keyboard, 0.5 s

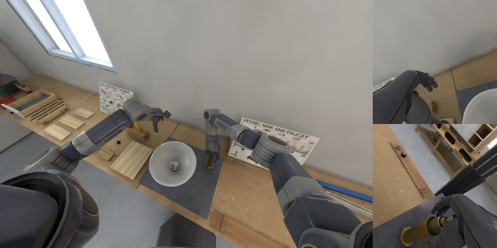R 155 659 339, 1 100 0, 7 0 -100, 55, tips 15 12 125, 24 81 125, 6 81 125, -10 40 66, -21 38 59. L -147 505 430, 0 100 0, -12 0 -99, 69, tips 15 -5 125, 24 -88 126, 6 -88 125, -10 -40 66, -21 -39 60. Base. Camera 1679, 0 76 65, 100 0 0

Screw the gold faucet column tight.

R> f1 s1 e1 x11 thumb 0 5 0 index 0 -6 0 middle 0 -6 0
